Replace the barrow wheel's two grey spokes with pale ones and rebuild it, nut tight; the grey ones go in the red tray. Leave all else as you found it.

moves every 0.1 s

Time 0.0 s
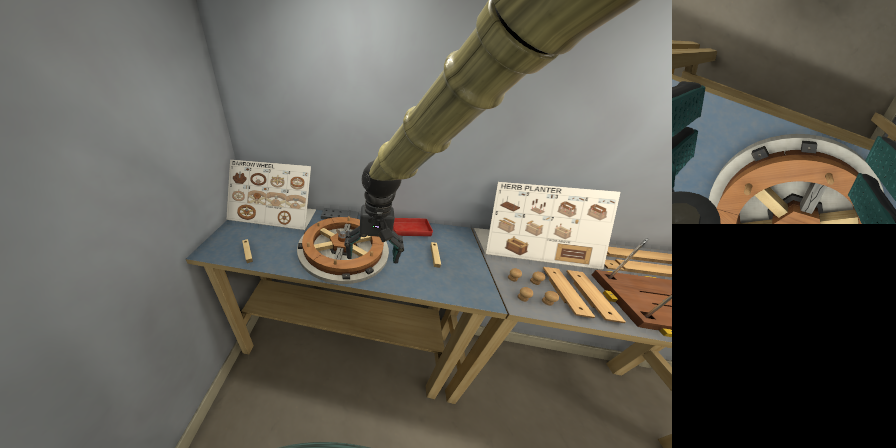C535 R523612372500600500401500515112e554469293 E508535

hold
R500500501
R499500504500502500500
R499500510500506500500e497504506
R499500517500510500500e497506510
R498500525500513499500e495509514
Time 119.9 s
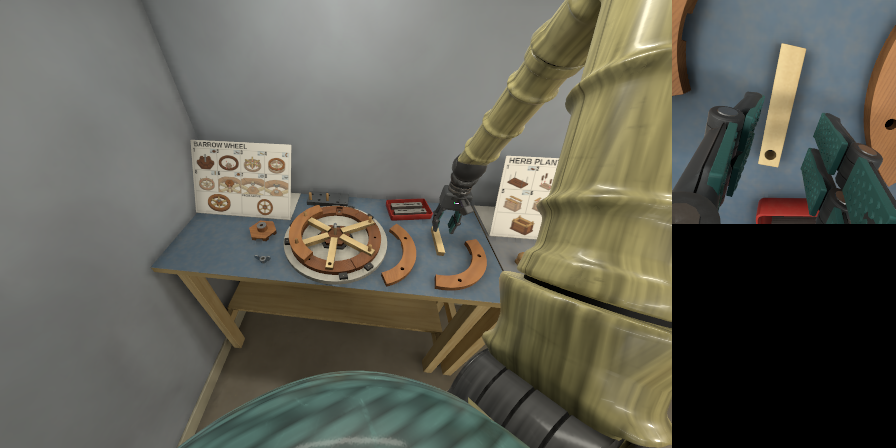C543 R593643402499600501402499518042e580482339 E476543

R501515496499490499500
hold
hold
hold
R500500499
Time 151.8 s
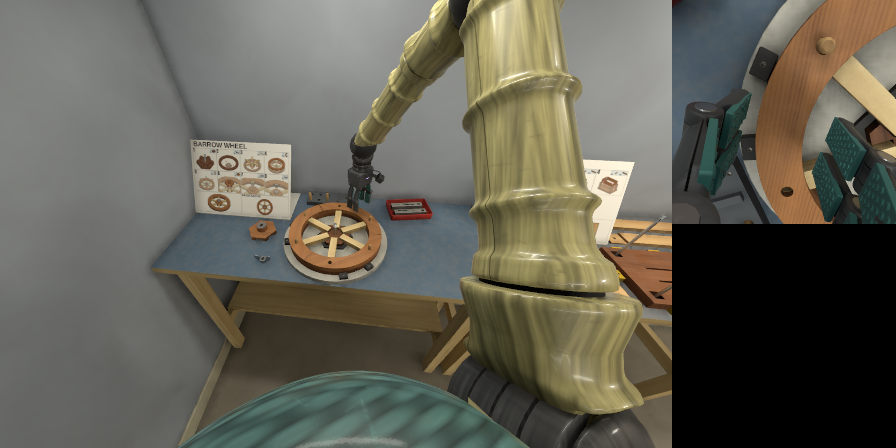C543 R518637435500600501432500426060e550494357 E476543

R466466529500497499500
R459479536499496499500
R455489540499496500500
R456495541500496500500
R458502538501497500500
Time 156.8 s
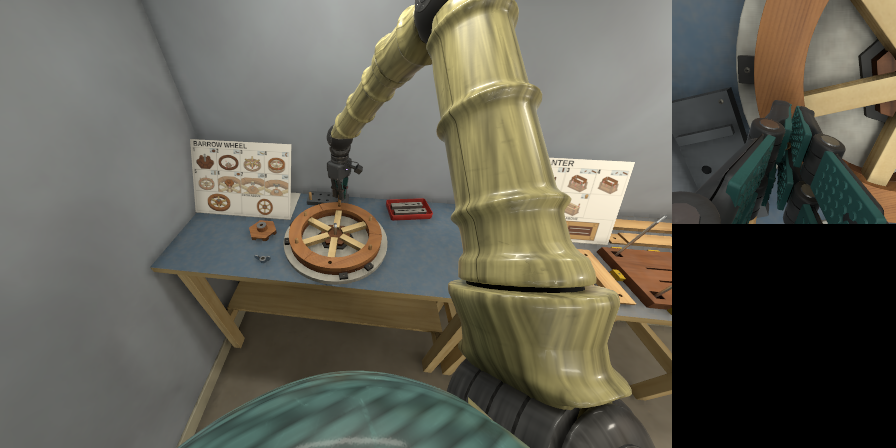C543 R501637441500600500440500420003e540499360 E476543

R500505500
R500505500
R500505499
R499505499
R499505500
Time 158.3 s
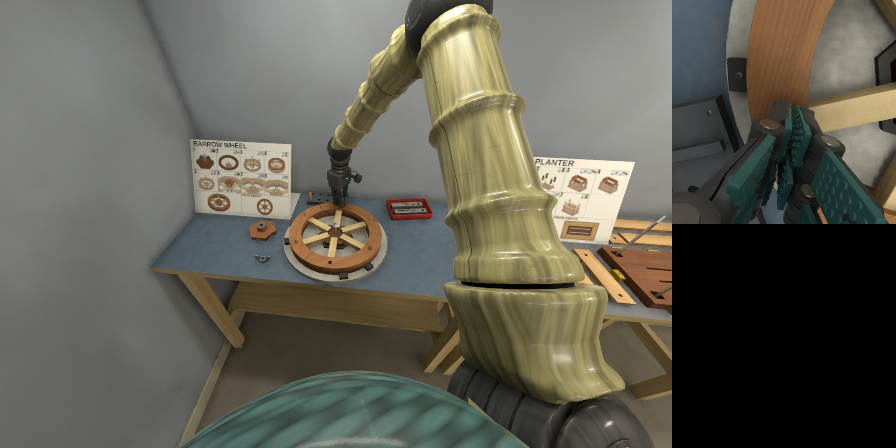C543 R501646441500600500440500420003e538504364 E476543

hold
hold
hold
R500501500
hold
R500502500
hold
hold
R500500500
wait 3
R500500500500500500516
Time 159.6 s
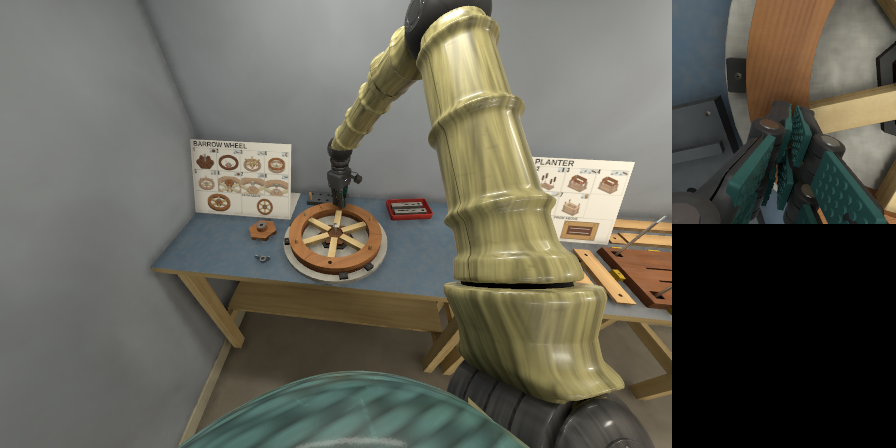C543 R501647441500600500440500420003e538504364 E476543

hold
hold
hold
hold
hold
R499488500
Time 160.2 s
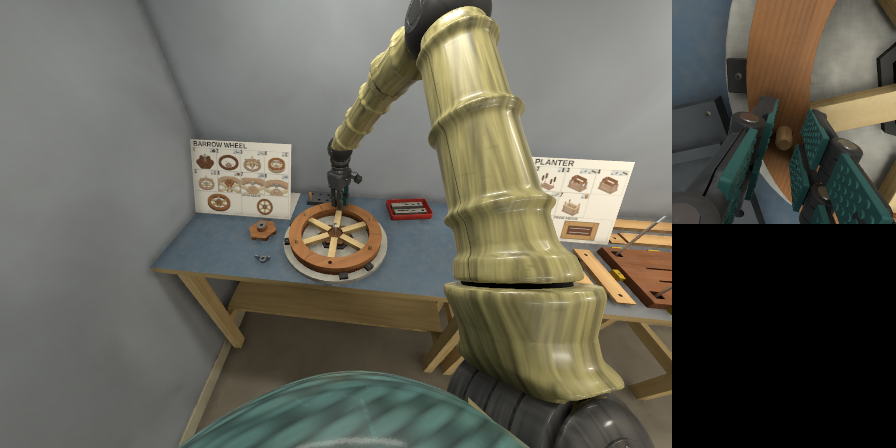C543 R501647441500600500440500420022e538504364 E476543

R497476501
R490466506500497500500
R480464513500494500504
R468471522500492500500
R459482529500492500500
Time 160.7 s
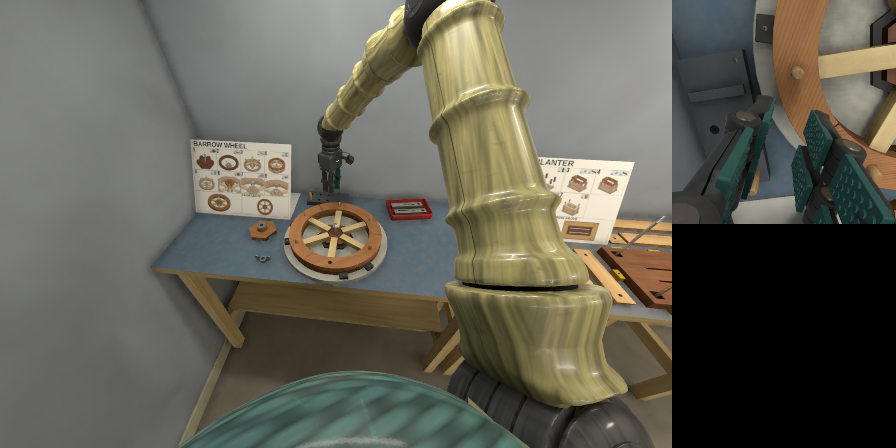C543 R491630449500600500447500415026e536500362 E476543

R455491531500491500500
R455497531500491500500
R459505529500492500500
R466513524501493500500
R479519515501495500500
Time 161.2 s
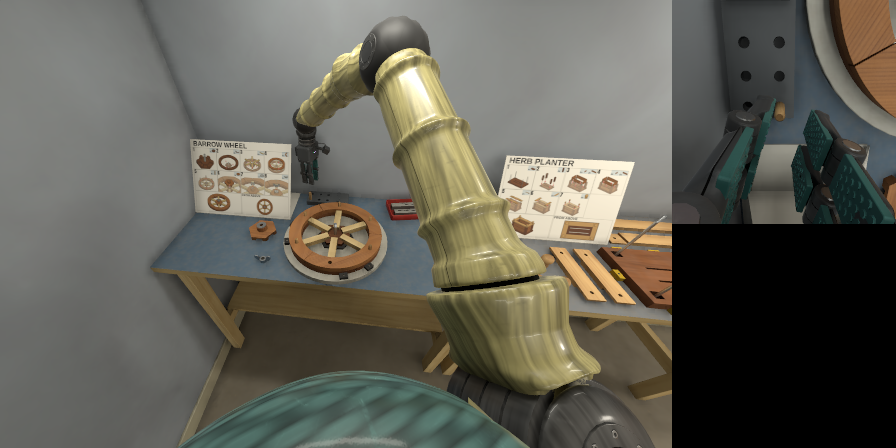C543 R470632464500600499461500408026e522517369 E476543

R492520506501497500500
R499512500
R500503499501499501500
hold
hold
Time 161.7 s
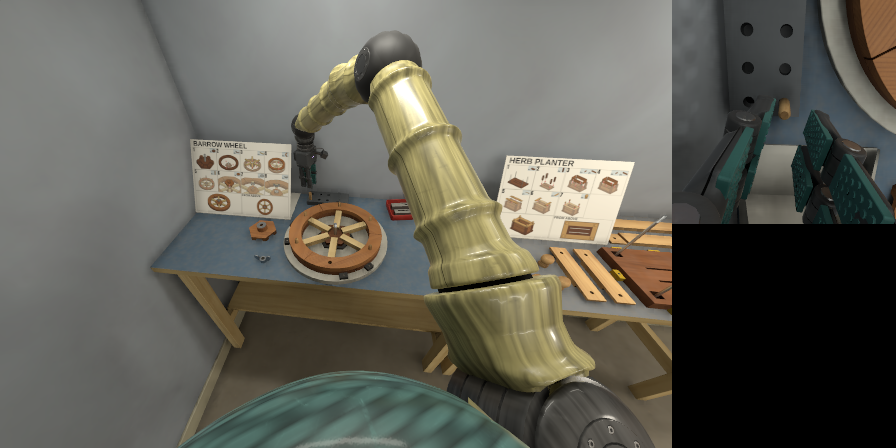C543 R469636464500600500463500407026e520522372 E476543

R500511500
R501521500
R501526499
R500523500
R500518499
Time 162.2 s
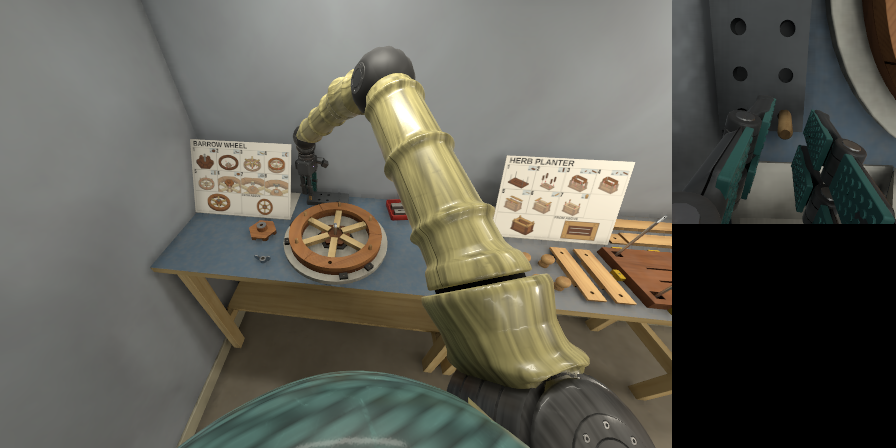C543 R469647464500600500463500407026e519527374 E476543

R500513499
R499507500
R499503500
hold
R500500499500500500474
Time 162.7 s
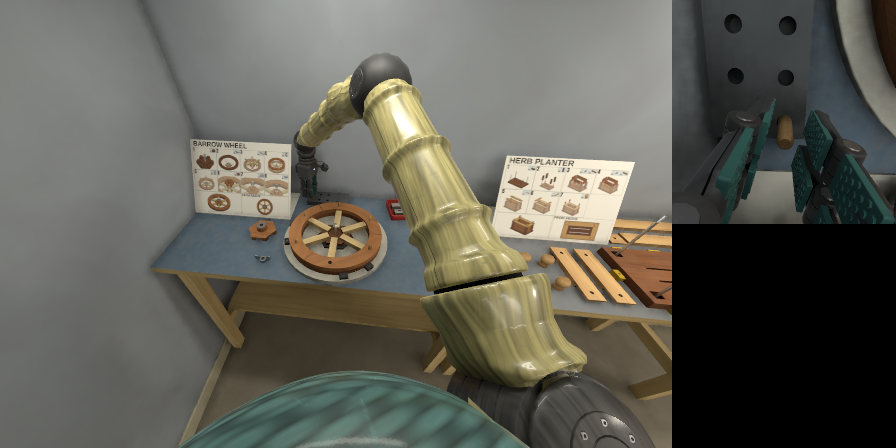C543 R469650464500600500463500407026e519529374 E476543

hold
hold
hold
hold
hold
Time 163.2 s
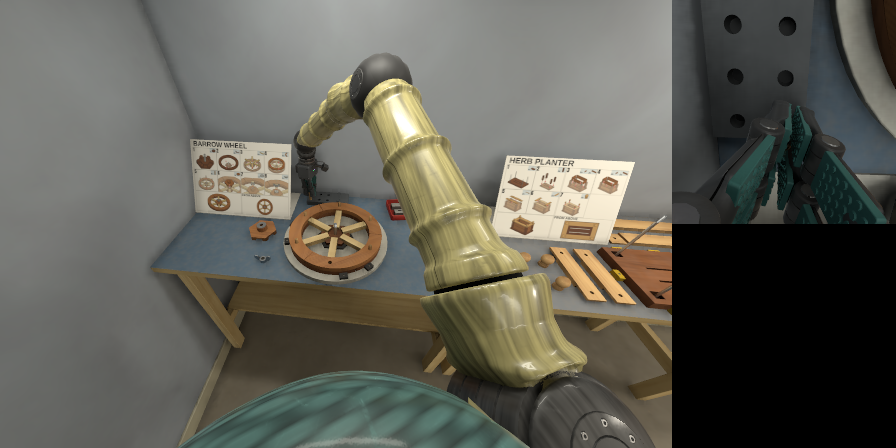C543 R469650464500600500463500407003e519529374 E476543

R500489500
R500477500
R500463499
R501455495
R504456480
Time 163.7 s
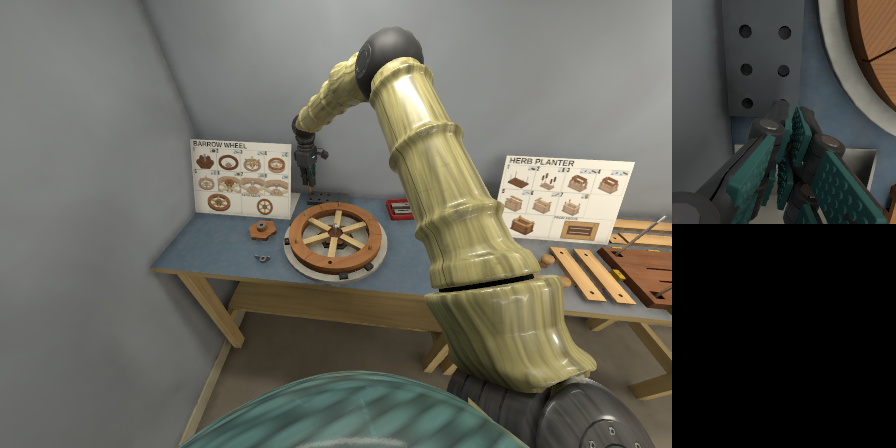C543 R470634463499600501462500407003e521520371 E476543

R509465463
R512476450
R514485443e519455473
R515493440e518459473
R516497438e514463472
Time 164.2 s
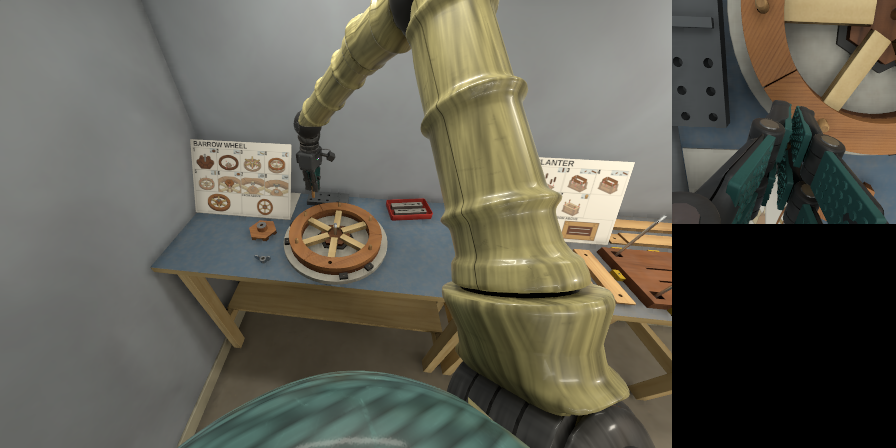C543 R476625434499600501463501407003e529495356 E476543

R515499438e511466472
R515499438e509469472
R515500438e508471472
R515501438
R515500439
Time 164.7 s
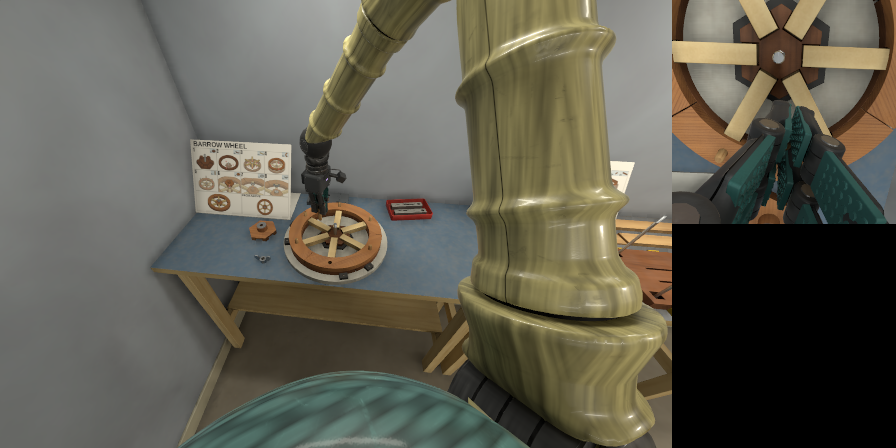C543 R484625401499600501463501407003e534478340 E476543

R515500439
R515501438
R514504440
R512511450
R509519463
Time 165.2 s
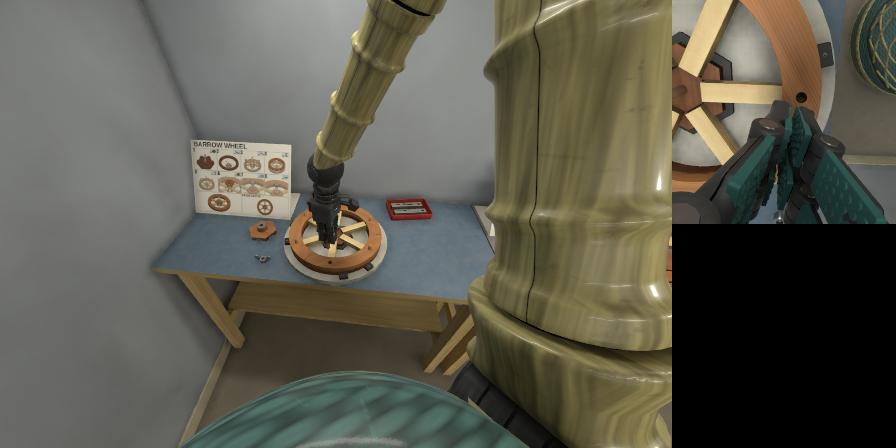C543 R492628372500600501463501407003e533467326 E476543

R504524481
R501524494
R500515499
hold
hold
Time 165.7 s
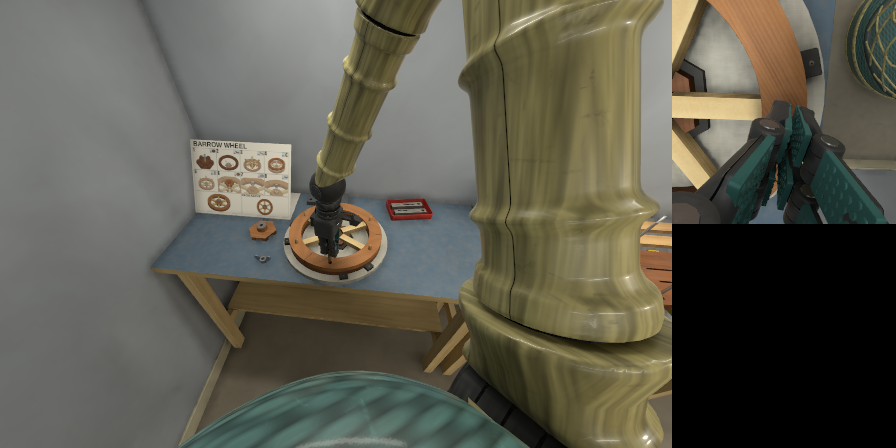C543 R492636368500600500463500407003e528470329 E476543

hold
hold
R500501501
hold
hold
hold
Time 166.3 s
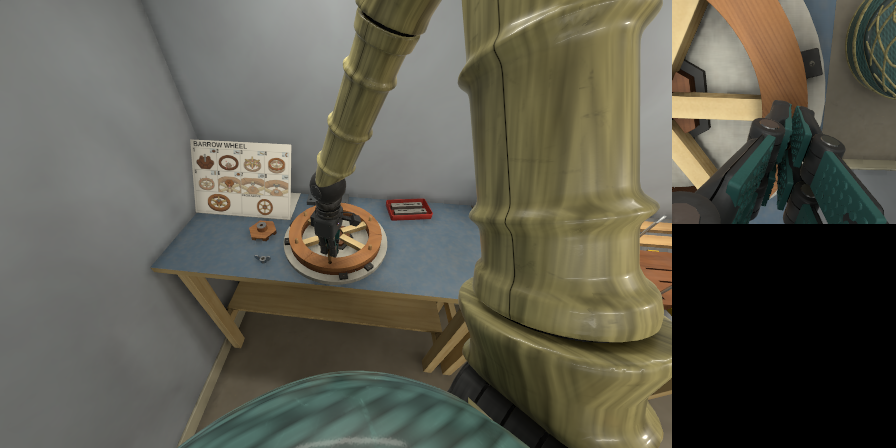C543 R492636369500600500463500407003e528470329 E476543

R499501500
R499502500
R499503500
R500504500
R500505500
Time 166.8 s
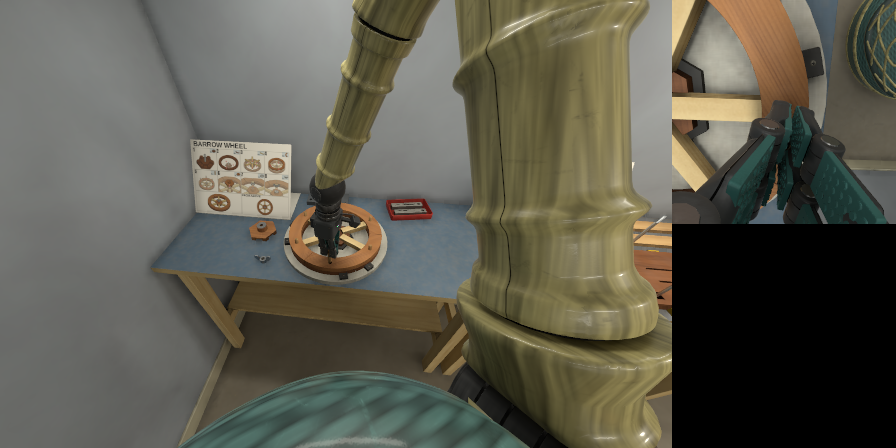C543 R492638369500600500463500407003e527471330 E476543

R500505500
R500506500
R500506500
R500506500
R499505500
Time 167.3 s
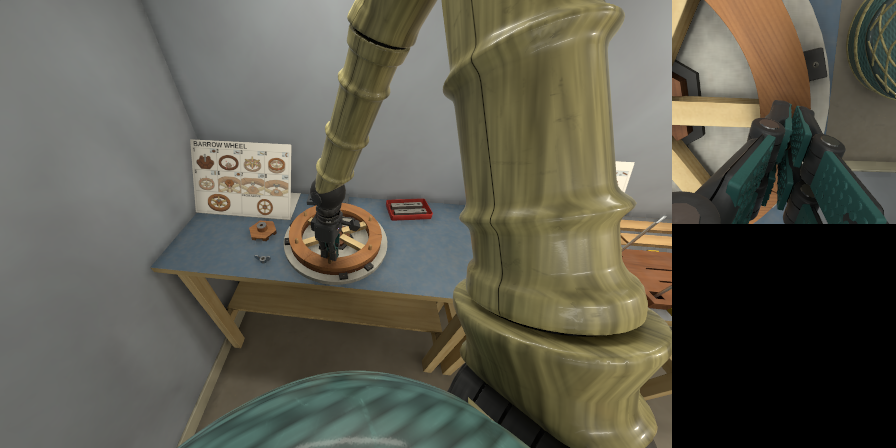C543 R492641369500600500463500407003e525473332 E476543

R499505499
R500505499
R500505500
R500505500
R500506500
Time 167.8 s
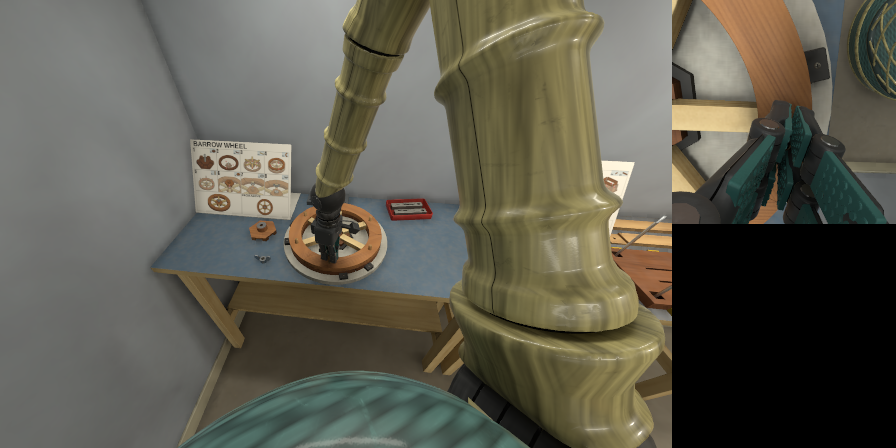C543 R492644369500600500463500407003e523475334 E476543

R500506500
R499505500
R499505499
R500505499
R500505500
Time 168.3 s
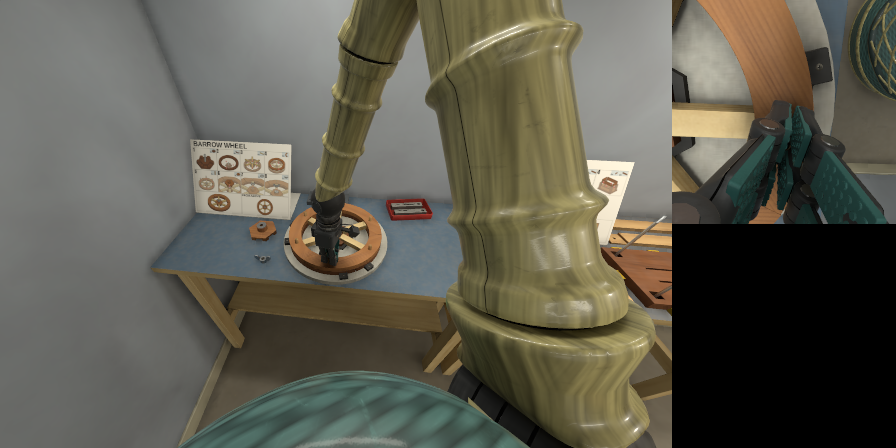C543 R492647369500600500463500407003e521477336 E476543

R500504500
hold
R500500500
hold
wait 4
R500500500500500500516
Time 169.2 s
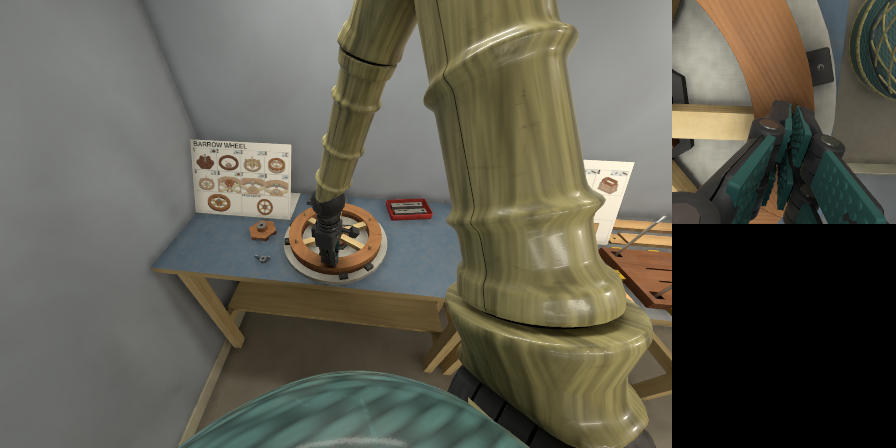C543 R492647369500600500463500407003e521477337 E476543

hold
hold
hold
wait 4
R500499499
hold
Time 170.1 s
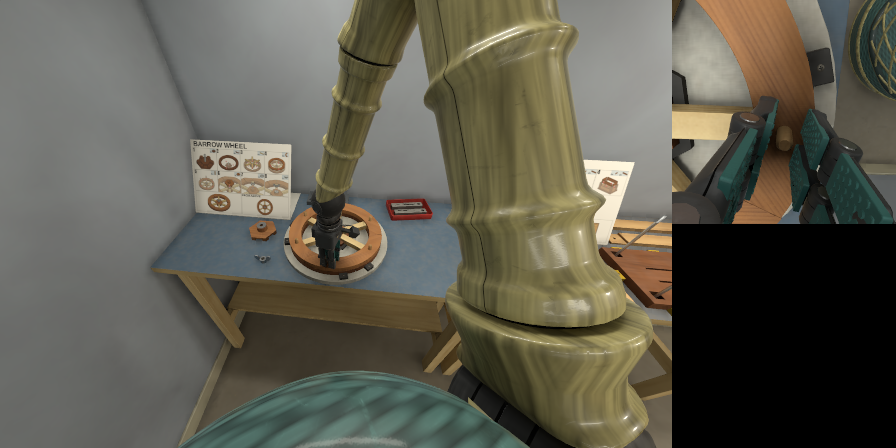C543 R492647369500600500463500407022e521477337 E476543

hold
hold
R499486500
R496472503
R482468512
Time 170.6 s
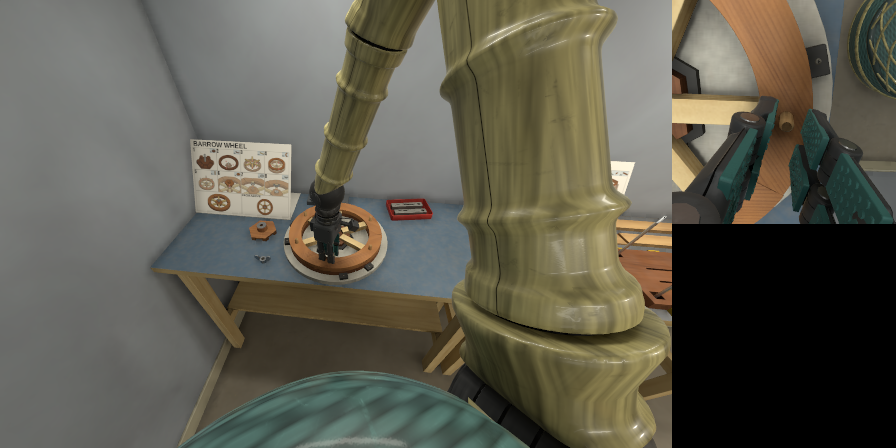C543 R491640370500600500463500407022e524473333 E476543

R467475523500500500534
R454486533
R448495538
R446498538
R446499538500500500500
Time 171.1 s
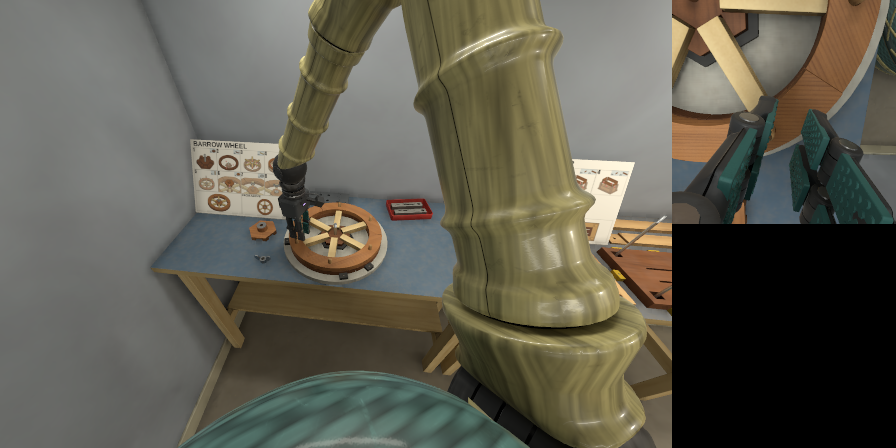C543 R465634388500600500463500407028e517478337 E476543

R447500538
R447501538
R447501538
R447502538
R449506536
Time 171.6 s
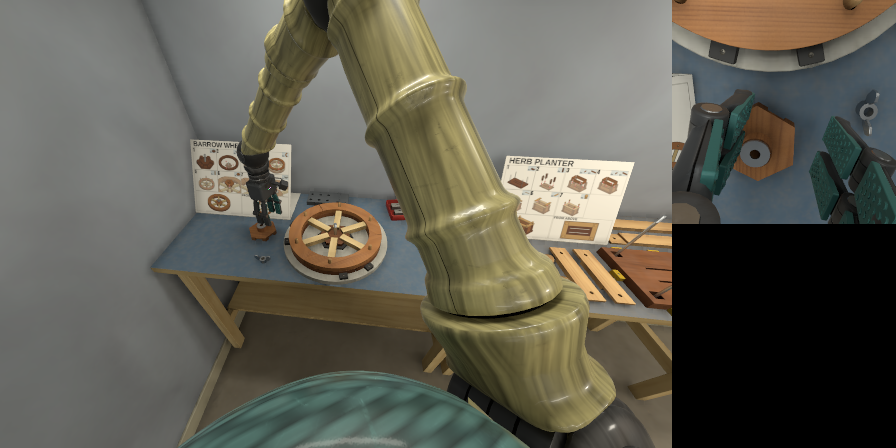C543 R436634409501600499463499407056e501493346 E476543

R454511533
R470518522
R487521510
R497514503
hold
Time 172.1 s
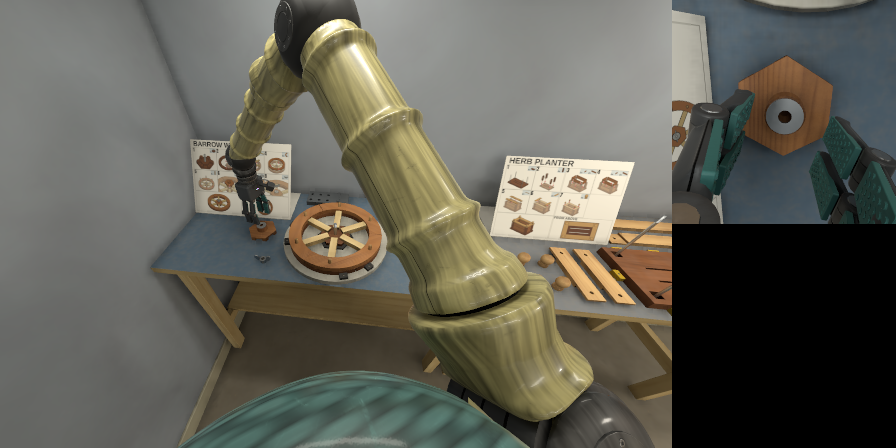C543 R425642417500600499463500407056e492507352 E476543

hold
hold
R500511499
R500522499
R500527499
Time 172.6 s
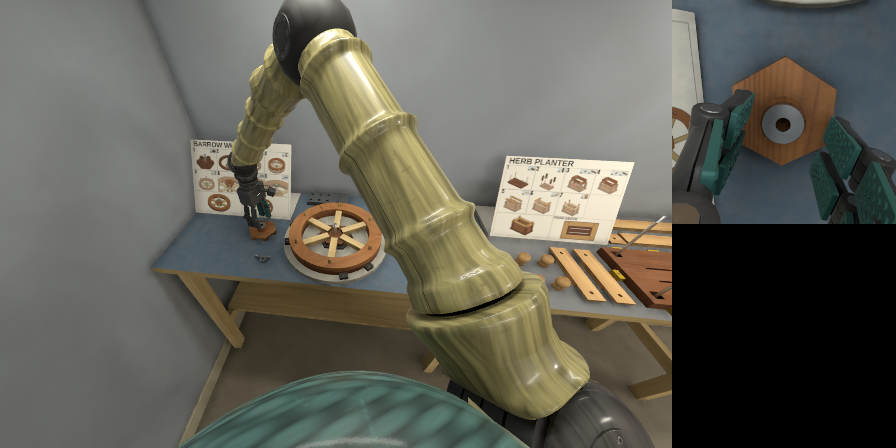C543 R425648417500600500463500407056e491510354 E476543

R499523500
R500519499
R500513499
R500508499
R500503500
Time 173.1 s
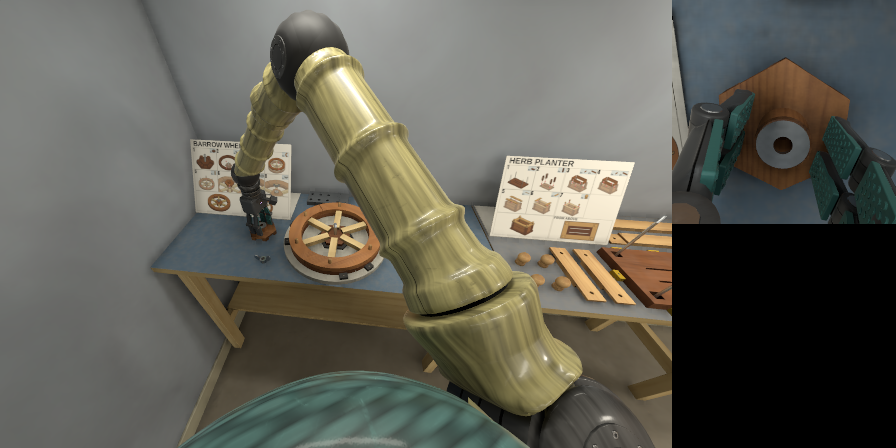C543 R425656417500600500463500407056e488515356 E476543

hold
R500499500501500500460
R500500499500500500460
R500500499500500500460
R500500500500501500490
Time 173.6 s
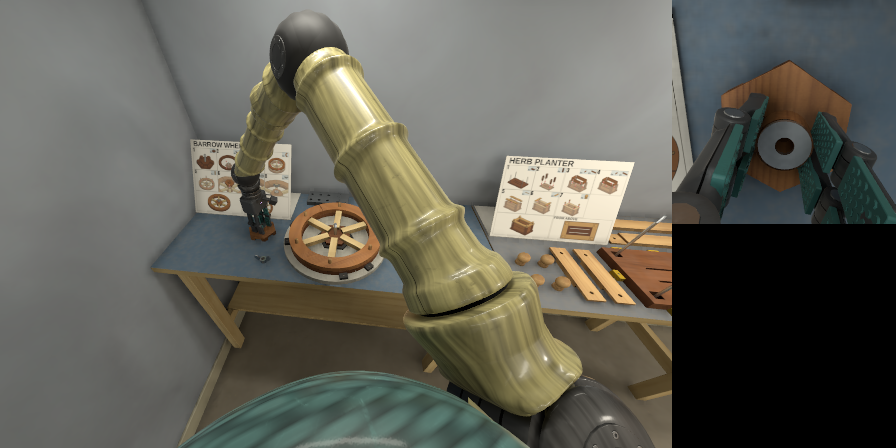C543 R425656417500600500462500407036e488515356 E476543

R500500500500500500490
R500500500500500500490
hold
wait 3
R500491500
R500479500
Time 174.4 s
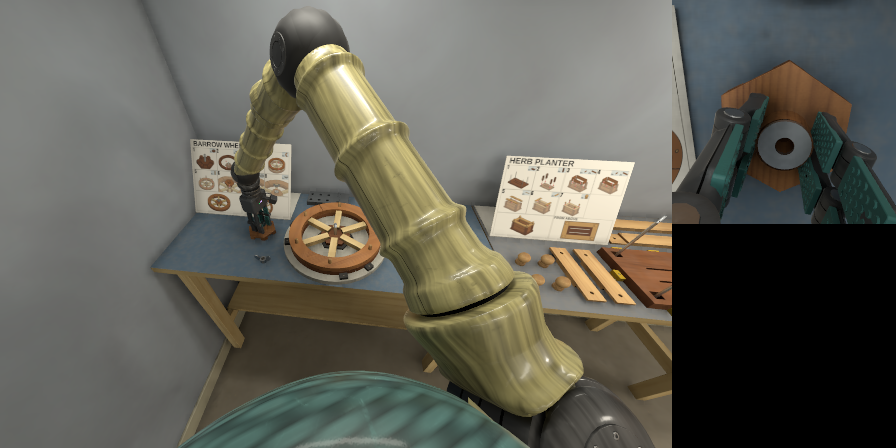C543 R425653417500600500462500407036e488514355 E476543

R500464499
R503454499
R516451498
R531456495500499500500
R545466493
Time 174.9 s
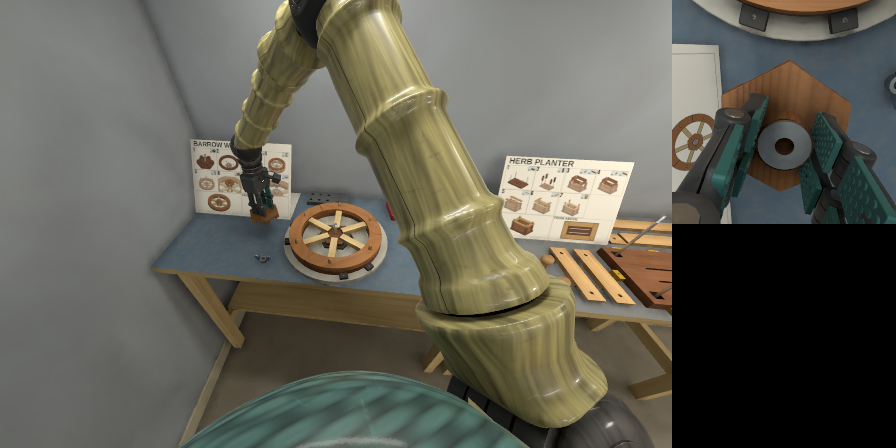C543 R434631415499600501463501407036e498498349 E476543

R554476491
R558485490499499499500
R560490491
R561494491
R561496490499499500500
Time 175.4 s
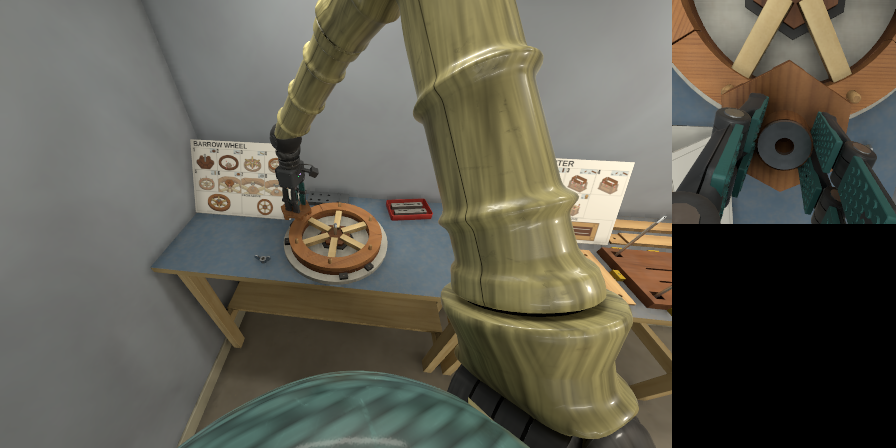C543 R466624410500600501464500407036e520484344 E476543

R561498490e545486495
R560500490e543488495
R556505490500499499500e537492496
R549510491e530496498
R532516494e515503503
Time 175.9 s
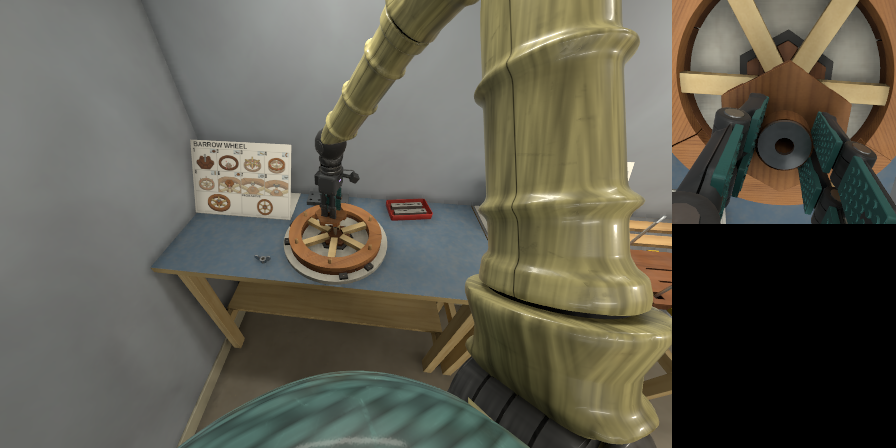C543 R495627405499600501465500406036e542478342 E476543

R515518498e501507507
R503513500e496505506
Re497502503
R500500499500499500500
hold
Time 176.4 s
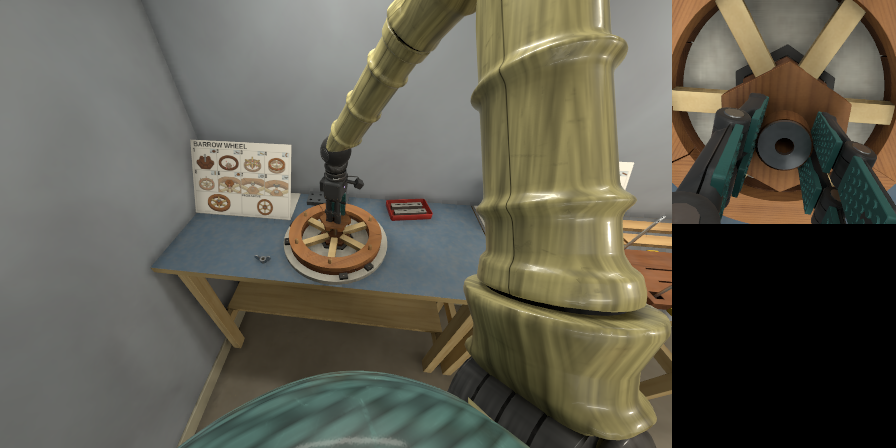C543 R497631405500600500466500406036e543480344 E476543

hold
hold
hold
hold
R499501500
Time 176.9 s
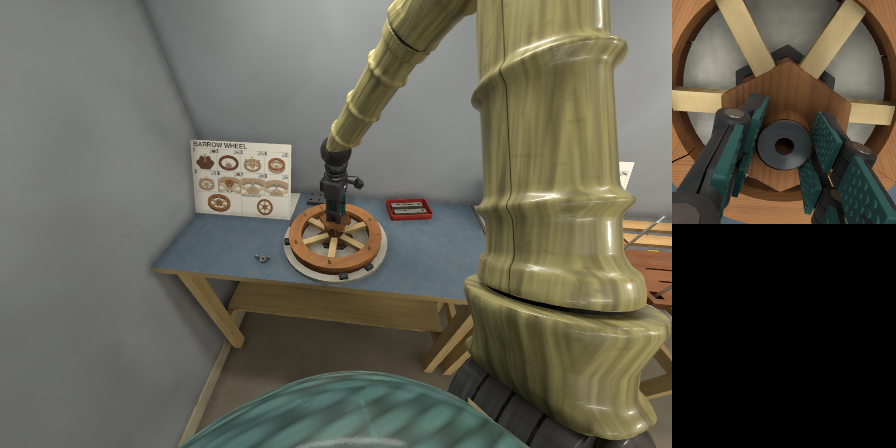C543 R497631405500600500466500406036e543480344 E476543

R499503500
R499505499
R500505499
R500505500
R500505500
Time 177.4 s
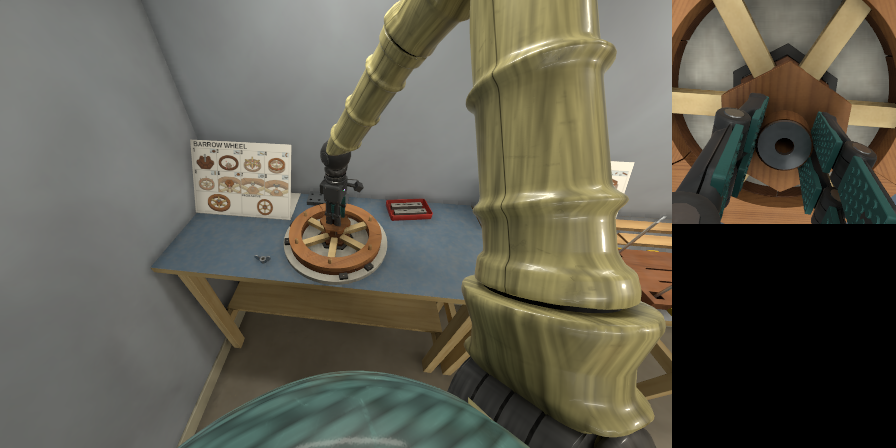C543 R497634405500600500466500406036e542481345 E476543

R500505500
R500505499
R500505499
R499505500
R499505500
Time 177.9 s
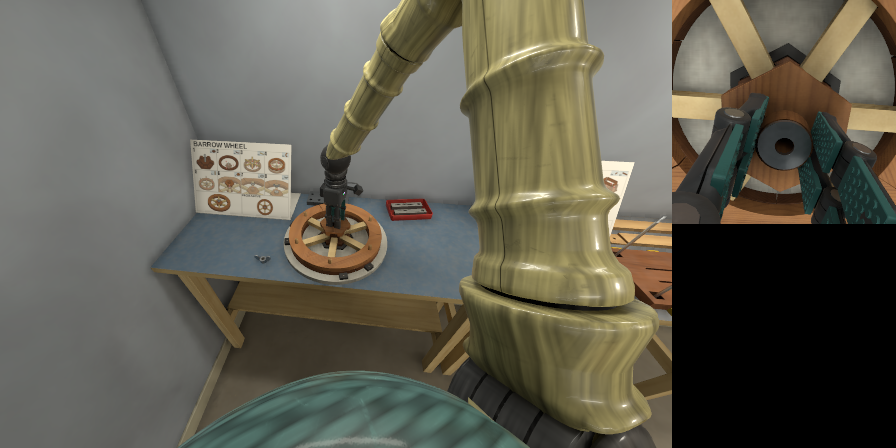C543 R497637405500600500466500406036e541483347 E476543

R500505500
R500505499
R500505499
R500505500
R500506500
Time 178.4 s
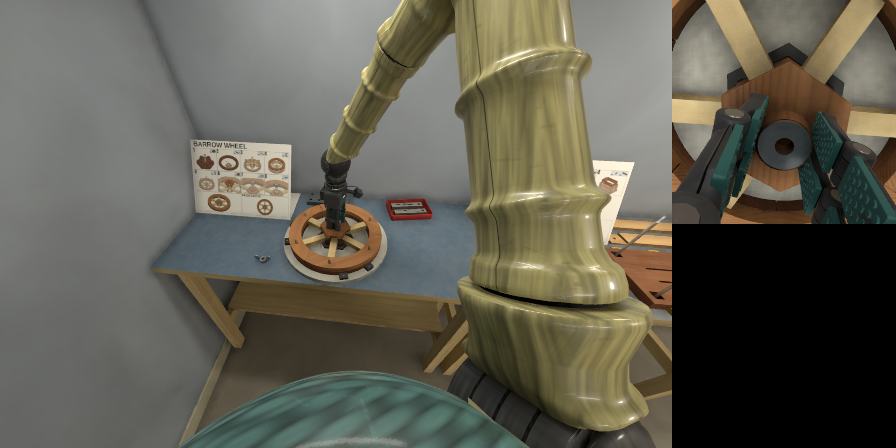C543 R497640405500600500466500406036e539485348 E476543

R500506500
R500505499
R499505499
R499505500
R500505500
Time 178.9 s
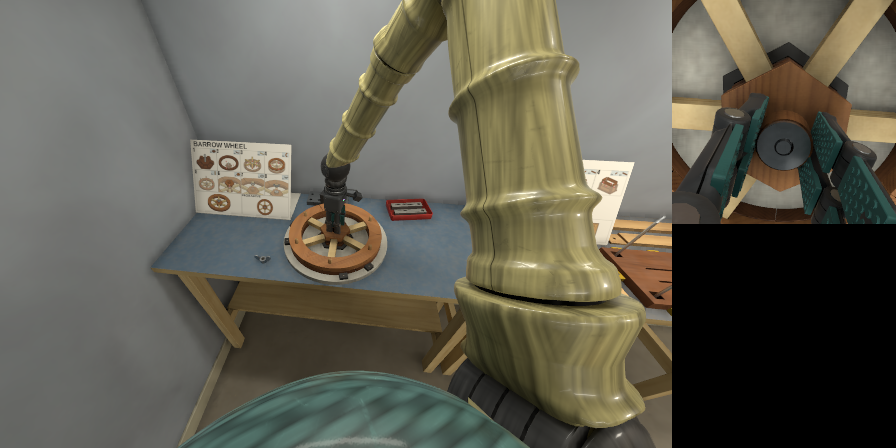C543 R497644405500600500466500406036e538487350 E476543

R500505500
R500505499
R500505499
R500505500
R500505500
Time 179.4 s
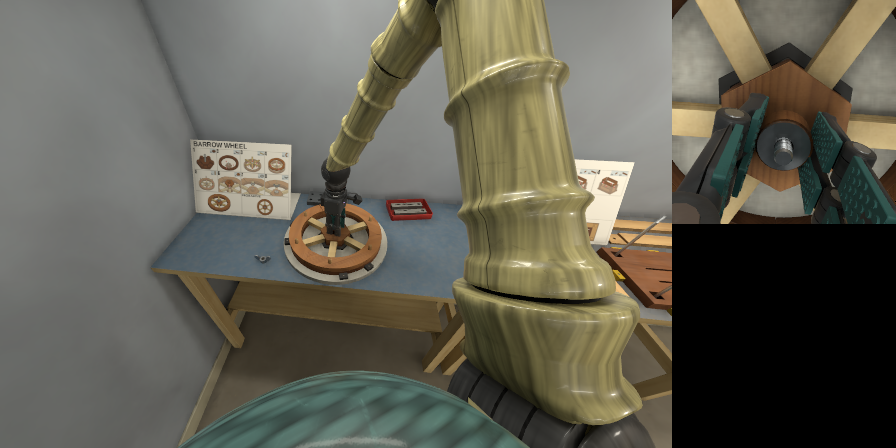C543 R497647405500600500466500406036e537488352 E476543

hold
R500499500
hold
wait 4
R499500499500500500516
hold
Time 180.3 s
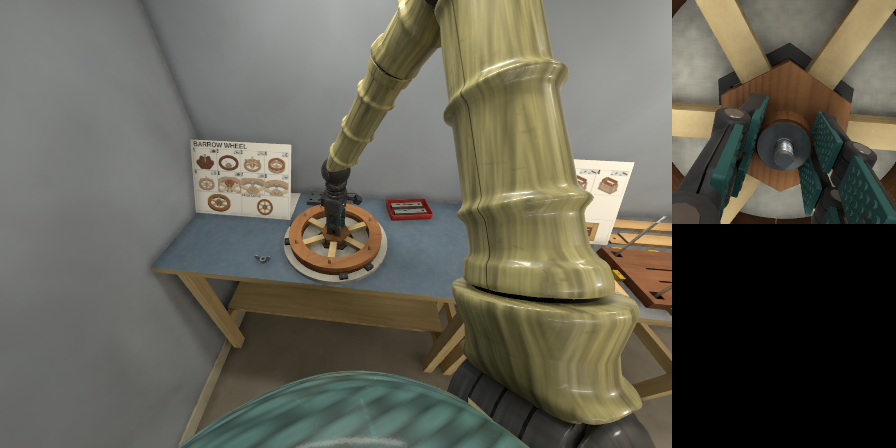C543 R497647405500600500466500406041e537489352 E476543

hold
hold
hold
hold
R500484500
R499469500
